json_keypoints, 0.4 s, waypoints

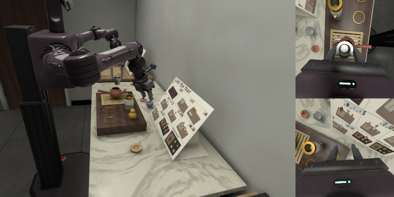R 492 -225 204, 36 21 -91, 51 -86 0, 44. L 368 100 211, 0 -38 -93, -100 0 0, 54. Base. Camera 238 -1038 596, 27 86 -43, 96 -27 7
{"right": {"points": [448.3, -250.6, 312.3, 475.9, -197.7, 203.5, 508.1, -252.4, 203.5]}, "left": {"points": [368.3, 145.2, 322.5, 331.5, 99.8, 211.3, 405.2, 99.5, 211.5]}, "base": [0.0, 0.0, 0.000]}

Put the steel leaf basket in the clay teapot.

{"right": {"points": [448.1, -251.0, 312.5, 475.9, -198.0, 203.7, 508.0, -252.8, 203.7]}, "left": {"points": [357.8, 134.9, 307.9, 326.2, 89.5, 196.7, 389.8, 89.3, 196.9]}, "base": [0.1, 0.1, 0.000]}
